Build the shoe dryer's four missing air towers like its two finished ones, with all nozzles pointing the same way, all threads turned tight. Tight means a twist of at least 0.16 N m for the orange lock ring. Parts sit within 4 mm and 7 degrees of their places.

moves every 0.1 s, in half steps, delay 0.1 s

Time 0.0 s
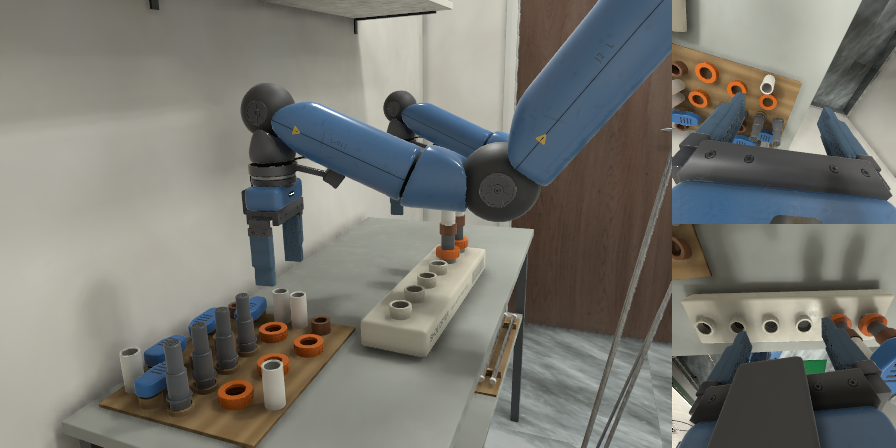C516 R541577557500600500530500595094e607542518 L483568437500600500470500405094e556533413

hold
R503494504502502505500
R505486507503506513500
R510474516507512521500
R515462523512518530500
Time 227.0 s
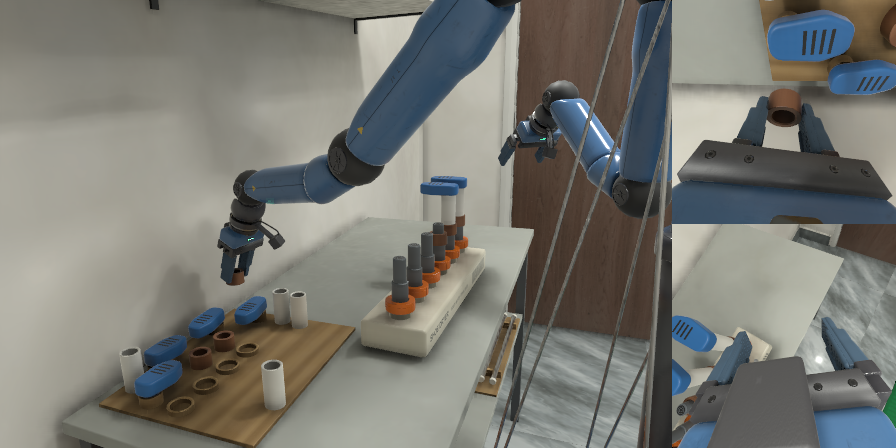C516 R624558602486571569598500520094e646558494 L442608540471593523440501420041e514532473

hold
L502496501500500500490
L507482499499500502500
L516468499
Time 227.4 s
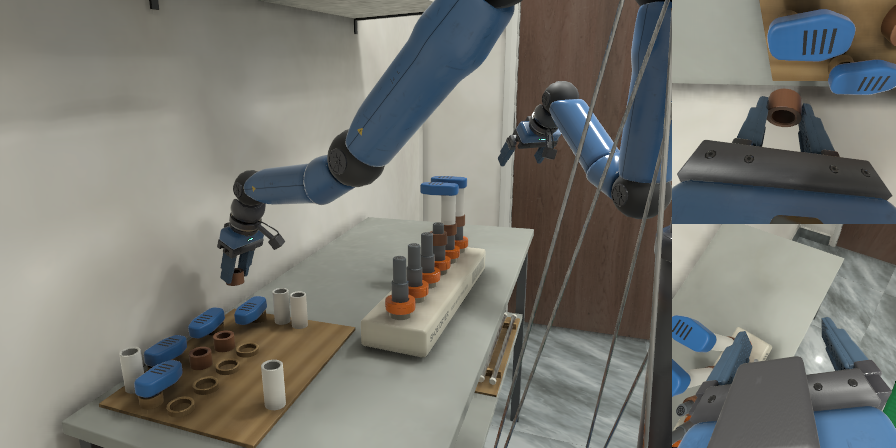C516 R624559602486571569598500520094e646558494 L442608541471593523440501420041e514532473

R503500499 L540460500
L566456502
L586460502
L597464503
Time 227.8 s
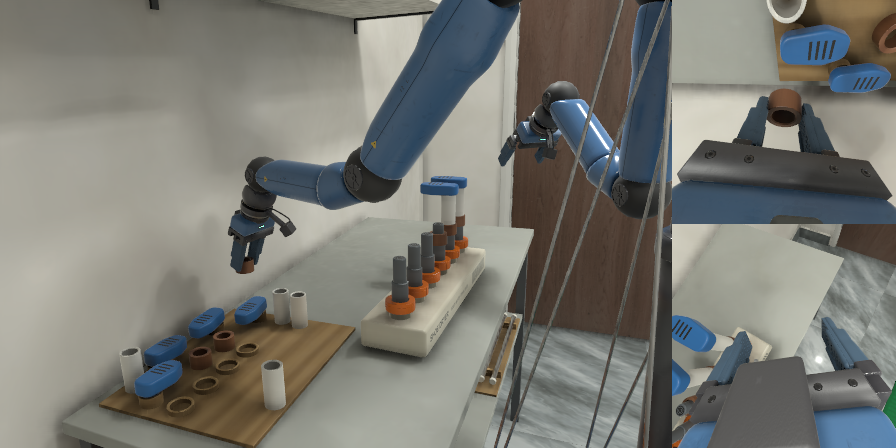C516 R624559602486571569598500520094e646558494 L451600541470593522440500420041e522540468

L599468502
L602470502
L602472502
L602474502
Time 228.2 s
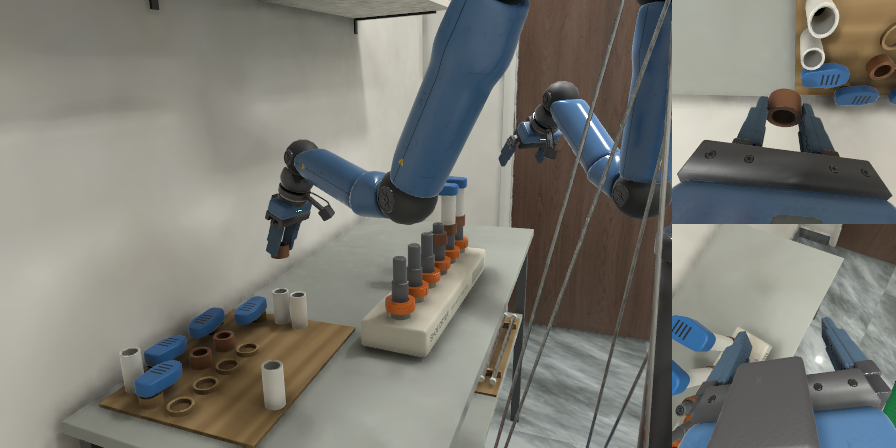C516 R625559602486571569598500520094e646558494 L472593541470593522440500420041e535548462

L601474503
L603474504
L603472504
L601472503
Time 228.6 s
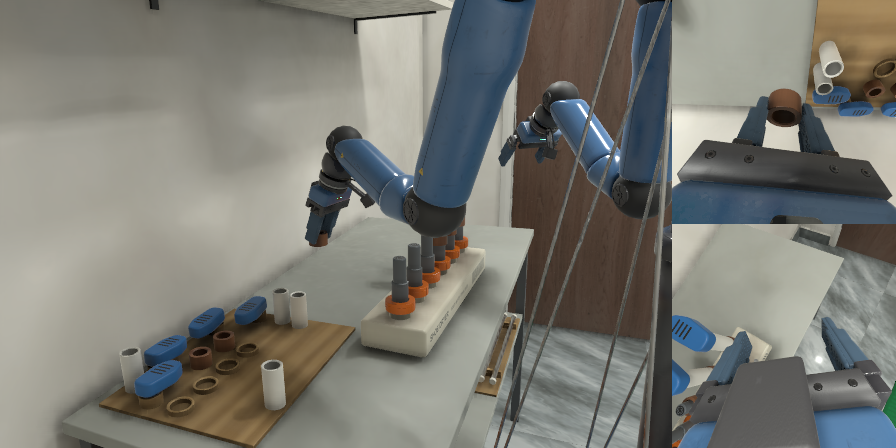C516 R624559602486571569598500520094e646558494 L492588541470593522440500420041e545552458

L602474502
L602474502
L602476502
L603478504
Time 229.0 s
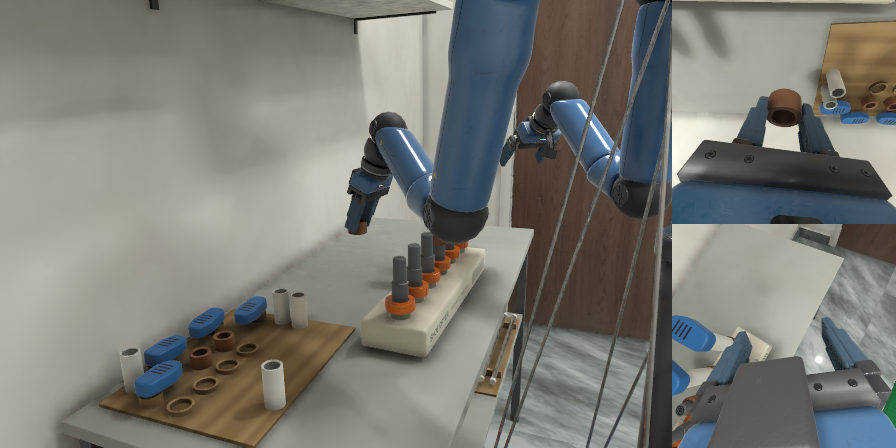C516 R624559602486571569598500520094e646558494 L514582542470593522440500420041e552554455

L603486504
L601496503500500500500
L593508502
L580516502
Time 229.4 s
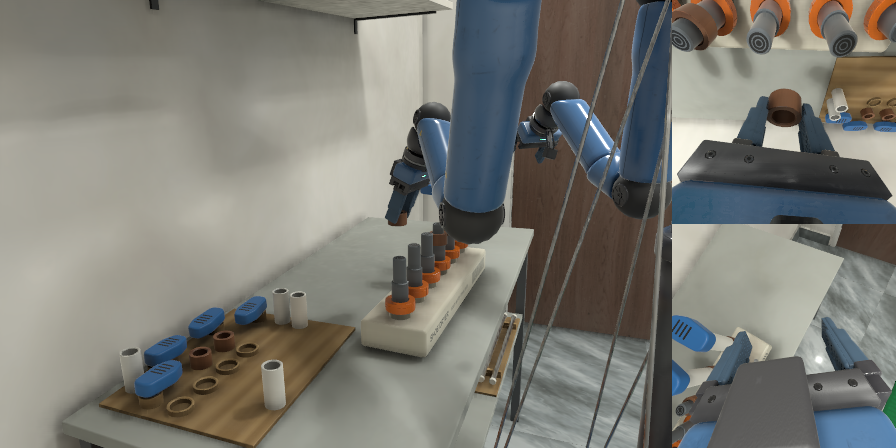C516 R624559602486571569598500520094e646558494 L537578542469593522440500420041e558554455

L555516501
L535514502
L515510501
L504502500
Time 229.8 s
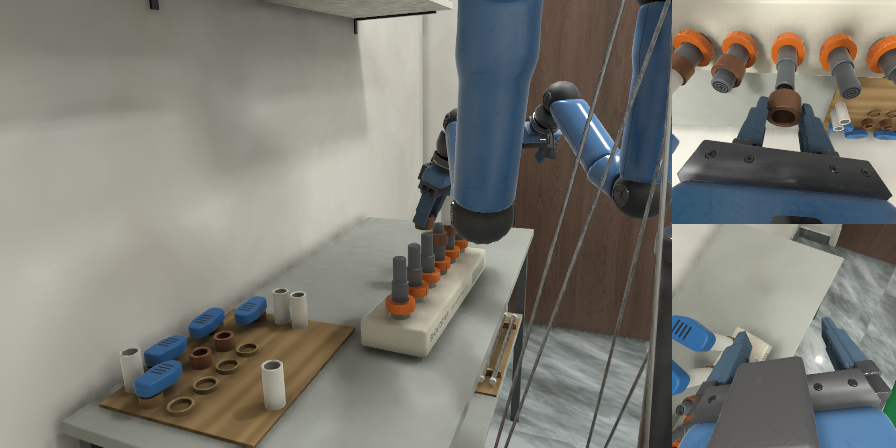C516 R625559602486571569598500520094e646558494 L553581542469593522440500420041e562554455

hold
hold
L501508498
L501516498499500497500
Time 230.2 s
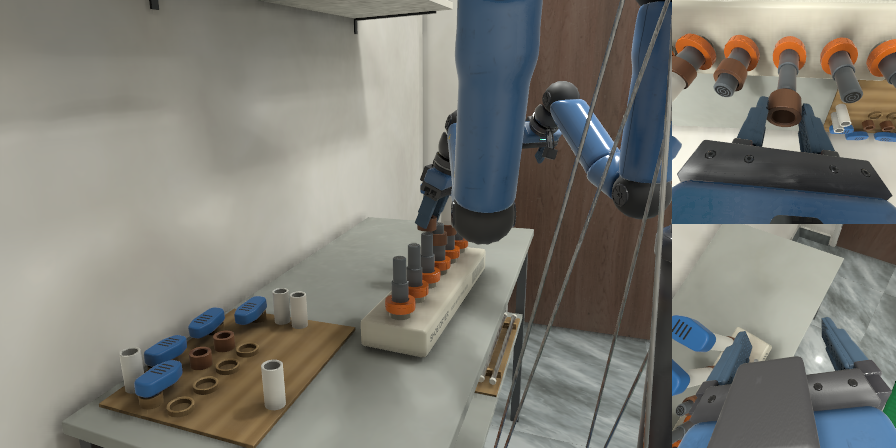C516 R624559602486571569598500520094e646558494 L553582542470593522440500420041e562554454

L501518498
L498520499
L498528499
L500534500
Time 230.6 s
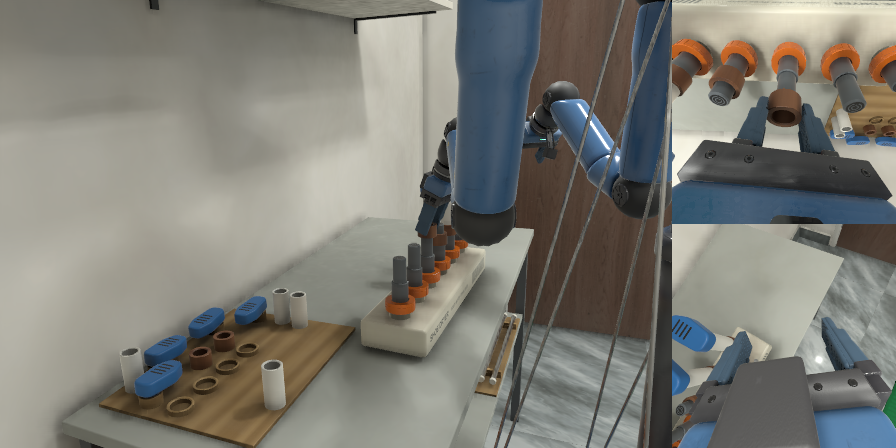C516 R624559602486571569598500520094e646558494 L553586542471593522440500420041e562554453

L500540500
L500542500
L501534498
L501522498
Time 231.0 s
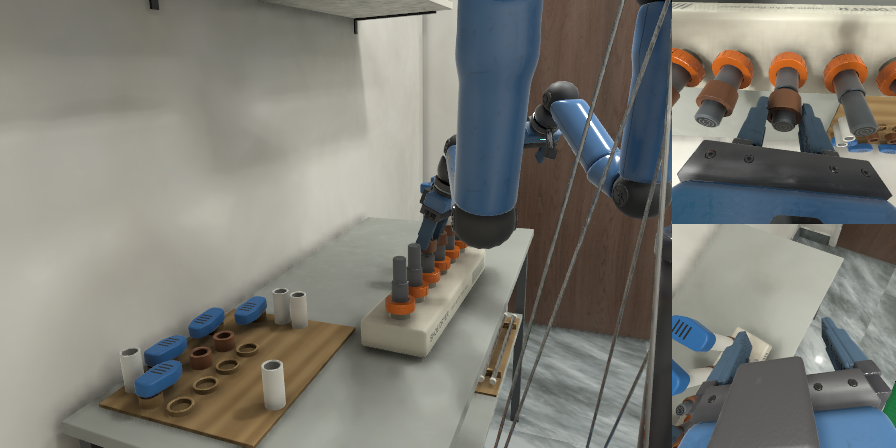C516 R625559602486571569598500520094e646558494 L553595542471593522440500420041e562555451

L500510500
hold
hold
hold
L500504500498500499513
